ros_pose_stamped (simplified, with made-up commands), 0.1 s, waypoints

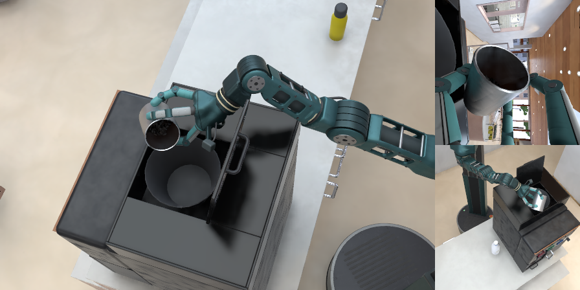R 476 630 783, 41 91 -9, 54 -16 82, 75, tips 0 -72 151, 27 16 152, -29 17 152. Camera -115 652 1828, 40 -10 -91, -44 -89 -10
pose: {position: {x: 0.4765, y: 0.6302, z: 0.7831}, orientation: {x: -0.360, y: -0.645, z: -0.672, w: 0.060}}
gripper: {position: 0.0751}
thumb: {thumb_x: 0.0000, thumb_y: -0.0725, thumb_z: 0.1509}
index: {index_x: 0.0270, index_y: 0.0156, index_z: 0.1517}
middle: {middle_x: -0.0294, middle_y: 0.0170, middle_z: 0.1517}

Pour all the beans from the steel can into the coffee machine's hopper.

pose: {position: {x: 0.4688, y: 0.6391, z: 0.7826}, orientation: {x: -0.254, y: -0.674, z: -0.694, w: 0.018}}
gripper: {position: 0.0611}
thumb: {thumb_x: 0.0010, thumb_y: -0.0485, thumb_z: 0.1528}
index: {index_x: 0.0150, index_y: 0.0006, index_z: 0.1456}
middle: {middle_x: -0.0204, middle_y: 0.0100, middle_z: 0.1487}
